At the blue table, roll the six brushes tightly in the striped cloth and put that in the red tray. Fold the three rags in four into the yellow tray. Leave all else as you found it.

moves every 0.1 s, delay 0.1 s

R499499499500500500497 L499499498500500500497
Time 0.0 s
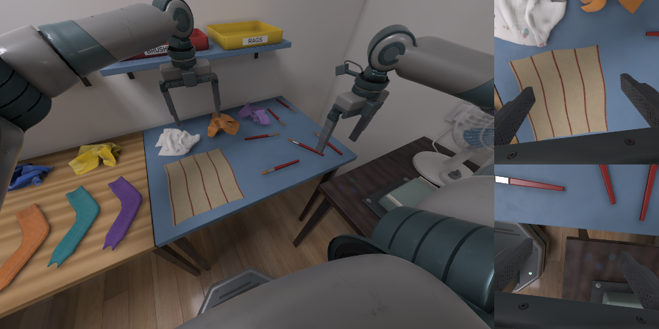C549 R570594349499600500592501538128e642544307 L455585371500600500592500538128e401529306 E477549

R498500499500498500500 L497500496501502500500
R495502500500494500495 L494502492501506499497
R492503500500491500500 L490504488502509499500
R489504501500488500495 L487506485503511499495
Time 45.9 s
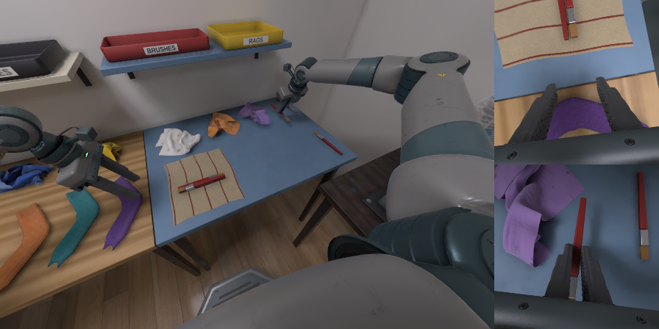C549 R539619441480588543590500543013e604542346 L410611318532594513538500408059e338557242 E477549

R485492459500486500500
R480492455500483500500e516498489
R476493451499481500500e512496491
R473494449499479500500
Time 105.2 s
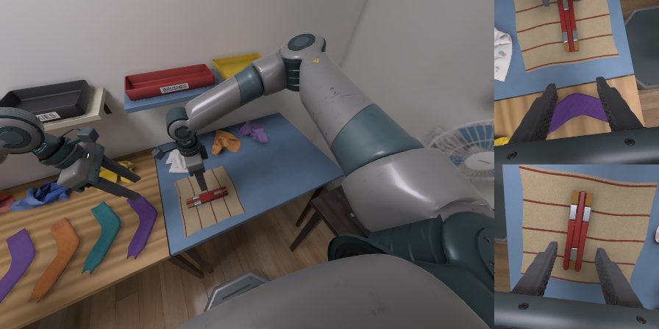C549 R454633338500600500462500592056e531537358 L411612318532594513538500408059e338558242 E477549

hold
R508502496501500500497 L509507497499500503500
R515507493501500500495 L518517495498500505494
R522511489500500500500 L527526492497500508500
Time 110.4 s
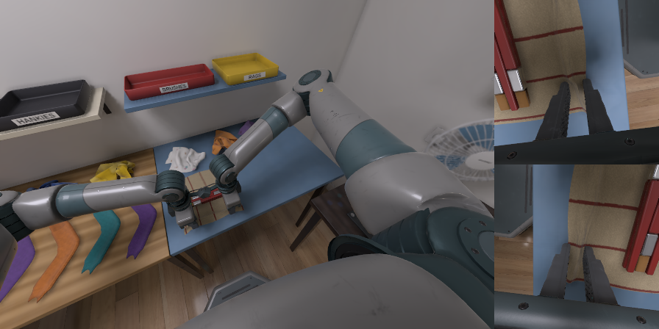C549 R480663325500600500462500592020e545556361 L445663310500600500539500408020e366584280 E477549

R499500503 L499500502
R499500502500500500493 L499500503501500500493
R499500502500500500493 L499500503500500500493
R499500502500500500495 L499500502500500500495
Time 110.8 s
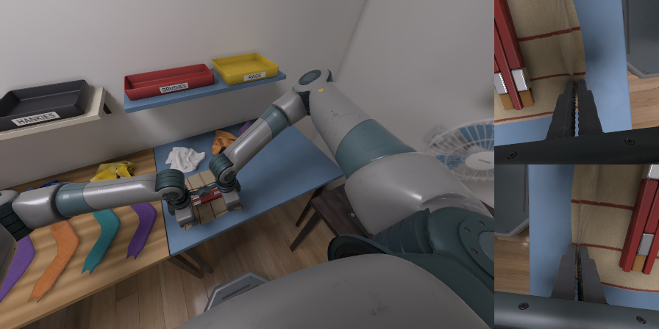C549 R479663326500600500462500592005e545556361 L445663311500600500539500408005e366584280 E477549

R499500503 L499500502
R500500503 L498500502
R500500502
hold
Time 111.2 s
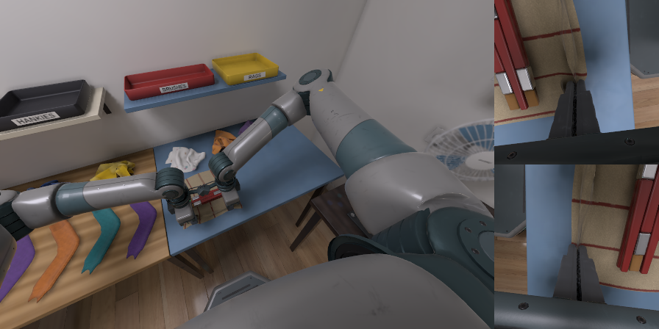C549 R479663327500600500462500592002e545556361 L444663312501600500539500408002e366584280 E477549

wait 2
R501497500 L500497500
R500494501 L499493500
R500490501 L499489501
R500487501 L499487501
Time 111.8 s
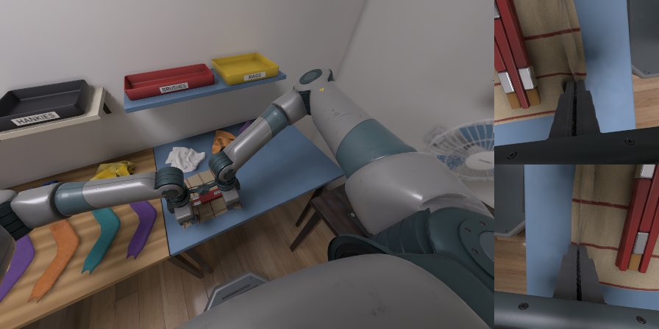C549 R479662327500600500462500592002e545556361 L444663312501600500539500408002e366583280 E477549

R500486501 L500486501
R500487502 L499487501
R500489502 L499489501
R500491501 L499491500
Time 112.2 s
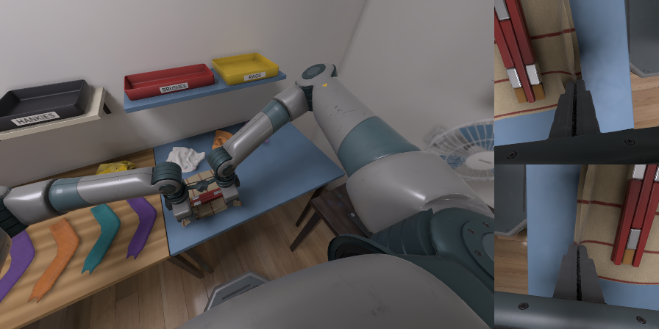C549 R479658328500600500462500592002e546552361 L444658313500600500539500408002e366581281 E477549

R500494500 L500494500
hold
hold
hold
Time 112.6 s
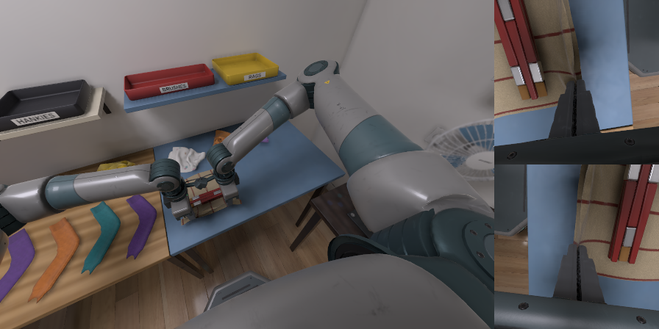C549 R478656328500600500462500592002e546551361 L443656313501600500539500408002e365579281 E477549

R499495504496500498500 L498495504496500499500
R497491509492500496500 L495491510492500497500
R495488513489500495500 L493487515488500496500
R494488514487500494500 L493487516487500495500
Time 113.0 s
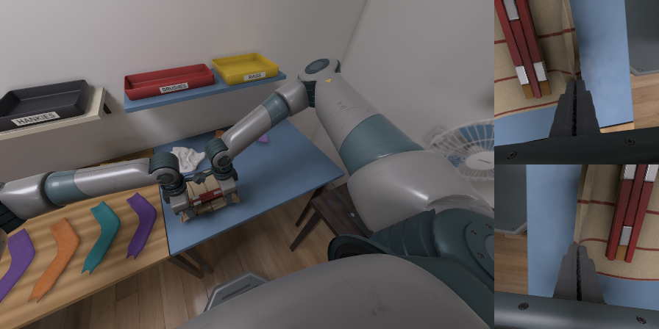C549 R478654331503600494462507592002e547550362 L442654316503600494538493408002e365578282 E477549

R494489514487500494500 L494489515487500495500
R495491512487500494500 L495491513488500494500
R496493511488500495500e491506500 L495493511488500495500e504501504
R496495510489500495500 L495494510488500495500e510499510
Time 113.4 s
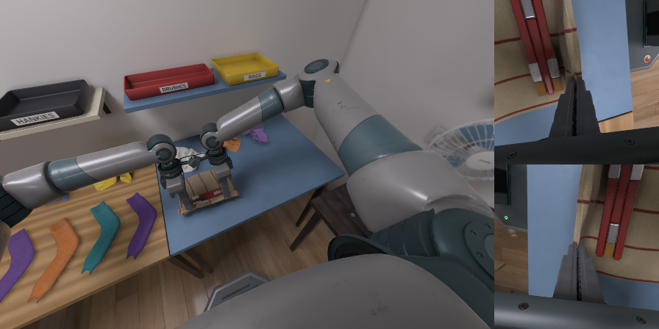C549 R476650335510597477463525590002e546550361 L440650321510597478537476411002e367576284 E477549

R496495510489500496500 L496496510488500496500
R496496509489500495500 L496496510489500496500
R496497510488500495500 L496498510489501496500
R496499509488500495500 L495499509489500495500
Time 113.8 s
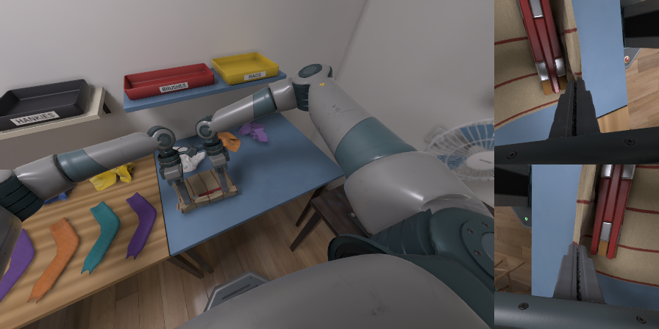C549 R474649339515592463465540585002e542553361 L439649325515592463535460415002e371576287 E477549

R496501510489500495500 L495501509489500495500
R496503509489500495500 L495502509489500496500
R496504509490500495500 L496504509489501496500
R497504508490500495500 L496504508490500497500
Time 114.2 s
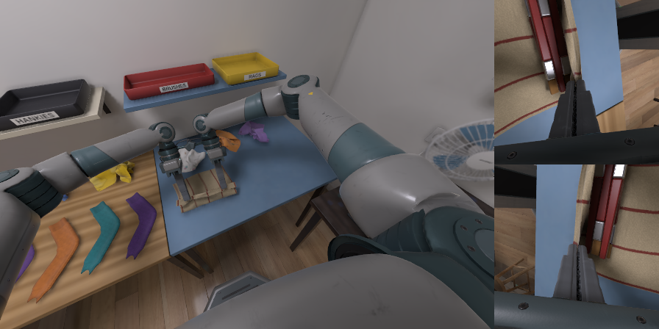C549 R472649343520584450468554578002e536559360 L437649329521584450532446422002e376578291 E477549

R497504508491500496500 L497505508491500497500
R497505507492500496500 L497505507492500497500
R497506506493500497500 L497506506492500497500
R498507505493500497500 L498507505493500497500
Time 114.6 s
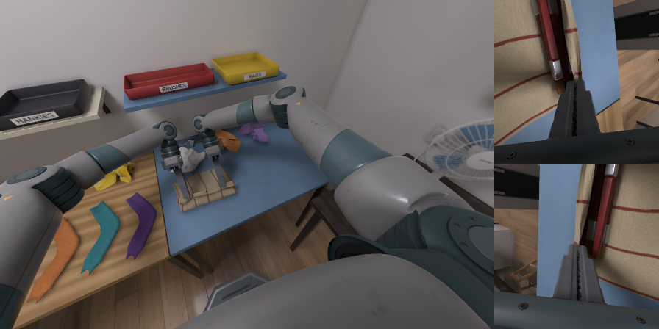C549 R471651346524577441471564571002e529566358 L436651332525577441530436429002e384581295 E477549

R498506504494500497500 L498506504494500498500
R499505502495500498500 L499504502495501498500
L499502501
hold
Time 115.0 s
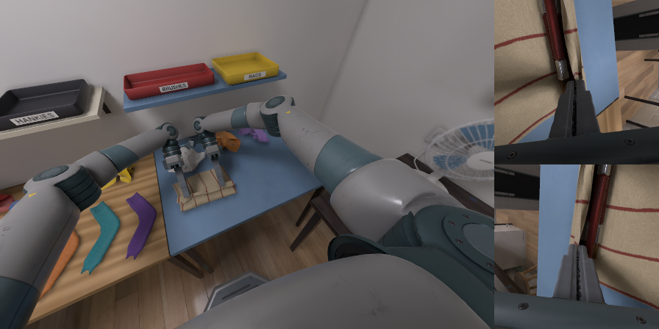C549 R470654348526571435473570566002e522572355 L435654334527571435527430434002e391584298 E477549

hold
hold
hold
hold
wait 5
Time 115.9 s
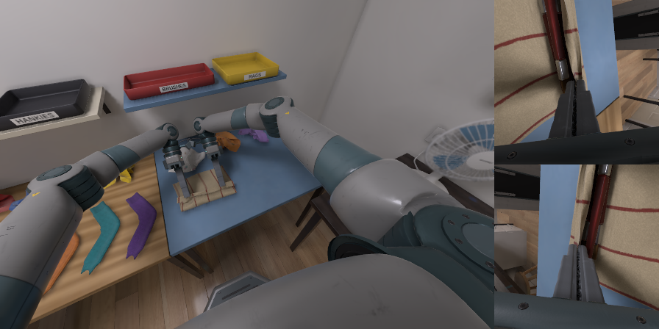C549 R470654348526571435473570566002e522572355 L435654334527571435527429434002e392584299 E477549

hold
hold
hold
hold
R501499500500500500510 L500499499500500500510
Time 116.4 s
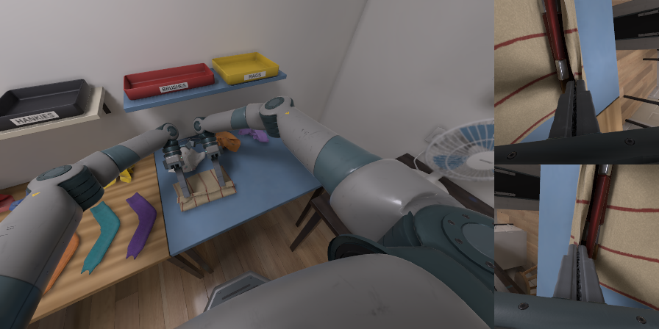C549 R470654348526571435473570566002e522572355 L435654334527571435527429434002e392584299 E477549

R500499501500499499514 L500499500500500500514
R500499501
R499499501500500500506 L500499501500500500506
R500499502 L499499502
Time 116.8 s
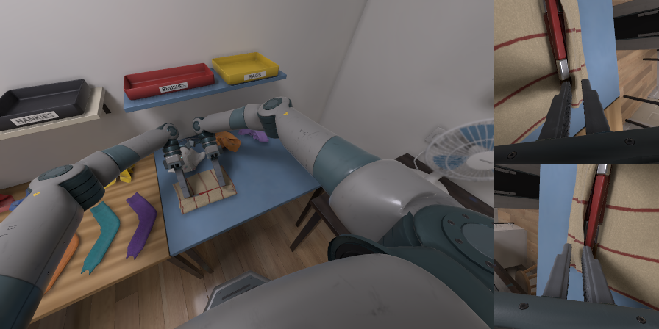C549 R470654349527571435473571565022e520573355 L435654334527571435527429435022e393584299 E477549

R499499503500500500504 L499499503500500500504
R498500504 L498499504
R497500506 L497499505
R497499507501500500500 L496499507
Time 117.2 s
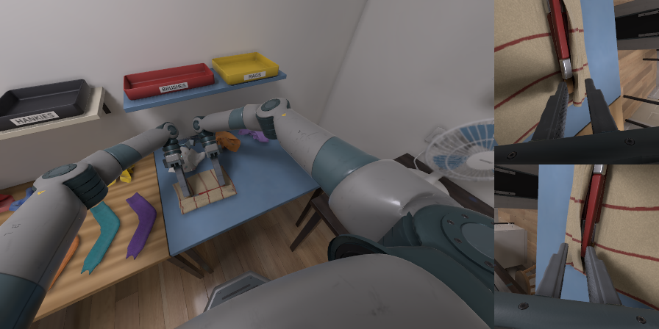C549 R469654350527571435473571565026e519573354 L434654336527571435527429435026e394584300 E477549

R497498508501500501503e485500496 L497499508501500501500
R497498509502500501500 L496498510502500501500
R496497511503500501500 L496497510503500502504
R496497509503500501500 L496497509504500502500
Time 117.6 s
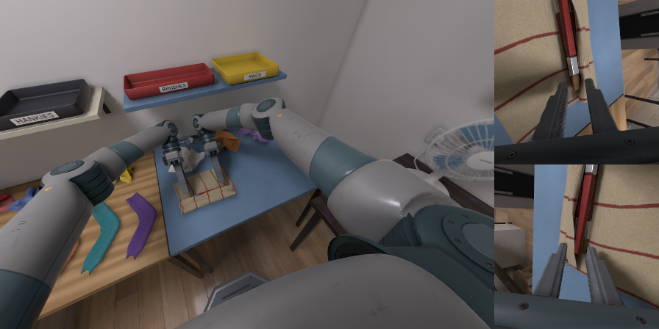C549 R468654354527572436473570566029e516573353 L432654340527571435527430434026e398584301 E477549

R496496507504500502506 L497496507504500502507
R498494506506500502500 L497494506506500502500
R499491505508500503506 L498491504508500503507e486487498
R499488504510500504500 L498488503510500504500
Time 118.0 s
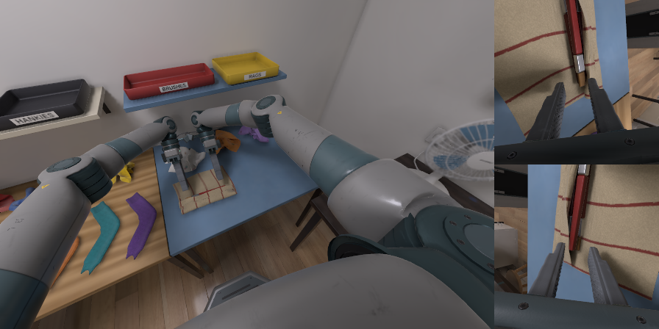C549 R467653357525576440471565570041e515571353 L431653343525576440529435430041e398581302 E477549

R499486503512500505504 L498486503512500505504
R499486503511500505500 L499486502511500504500
R499488502509500505500 L499487502509500504500
R499492501506500503500 L500492501506500502500
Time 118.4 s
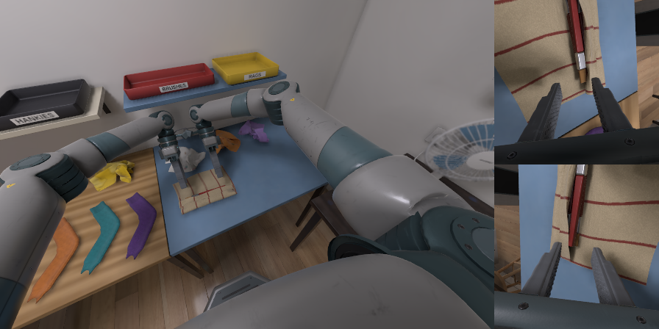C549 R466648359521585451468553578045e523562357 L430648344520585451532447422045e388575299 E477549

hold
hold
hold
R502501495504500502490 L503500495503500502490
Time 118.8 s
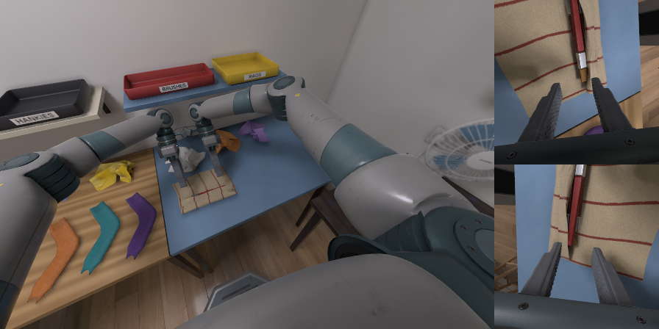C549 R466647359519587454467550580045e526559358 L430647345519587454533450420045e385573298 E477549

R503502490508500503475 L505502490508500504475
R504504485512500505500e519485505 L508504486512499505500
R504504482514500506488e521480505 L509504484515499506488
R504505481516500507500 L510505484516500506500
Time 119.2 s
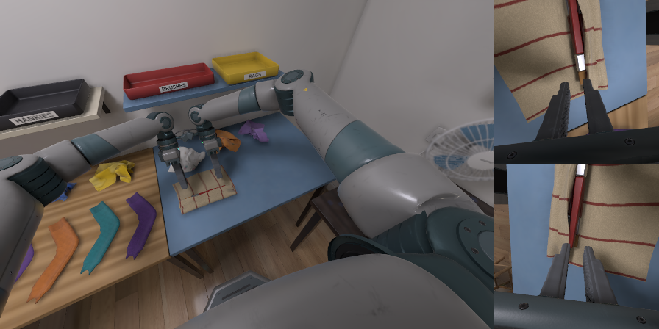C549 R466648356516592464465540585007e531555359 L432648342515592464536461415008e380572295 E477549

R504505482516500507495 L511505484516500506494
R503506483515500507500 L510506485514500505500
R504505486513500506500 L508506487513500505500
R503505488511500505500 L506506489511500505500
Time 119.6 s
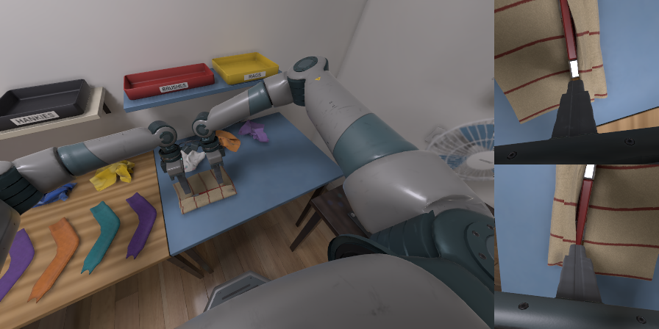C549 R468651350508598483463519591000e538548361 L436650337507598482538481409000e372572289 E477549

R504506490510500504500 L505506490510500504500
R504507492508500504500 L504506491509500503500
R503507493507500504500 L502507492508500503500e496501496
R502506494506500503500 L502507494506500502500
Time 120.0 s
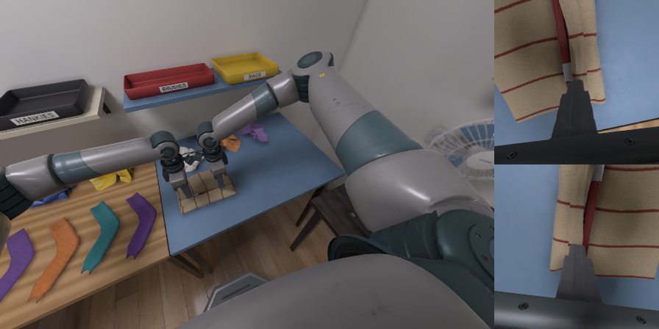C549 R469653347502600495462506592000e541546361 L437653333502600495538495408000e369572286 E477549

R501506495505500502500 L502506496504500502500
R501505497 L501505497502500501500
R501505498 L501504498
R501504499 L501504499
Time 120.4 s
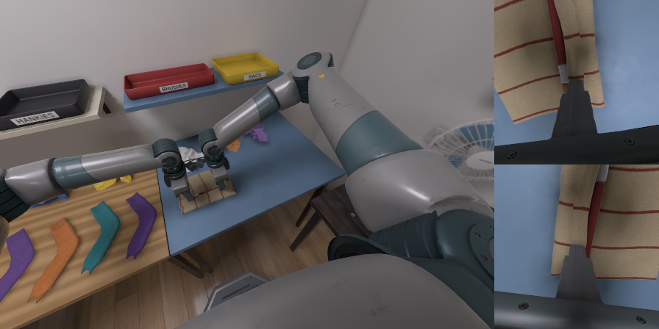C549 R469656345500600500462500592000e541546361 L438656332500600500538500408000e368573286 E477549

R500504499e498502500 L501504500
R500503499e498501500
R500502499 L500501499
L500500499
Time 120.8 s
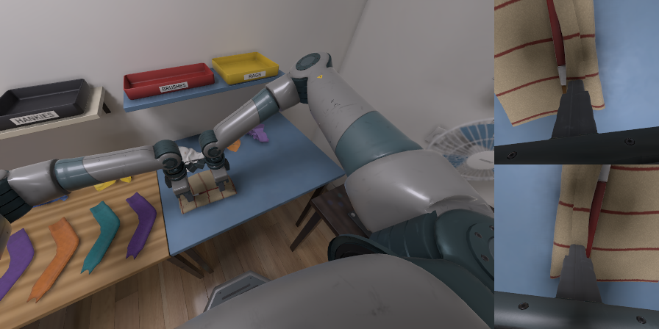C549 R469657345500600500462500592000e540547361 L438657332500600500538500408000e369573286 E477549

hold
hold
hold
hold
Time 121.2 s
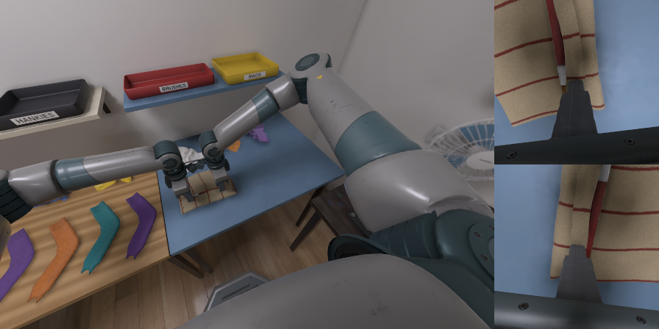C549 R469657345500600500462500592000e540547361 L438657332500600500538500408000e369574286 E477549

R500500500 L500500500
R500500501 L500500501
R500500502 L499500502
R499500502 L499499502
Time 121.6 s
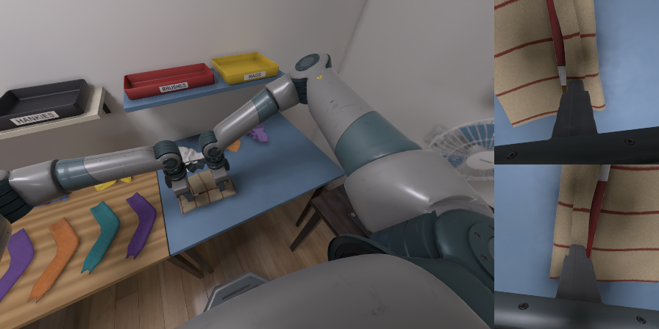C549 R469657346500600500462500592000e540547361 L438657333500600500538500408000e369574286 E477549

R499500503 L499499502
R499500503 L499499503
R499500504 L498499504
R498500505 L498499505
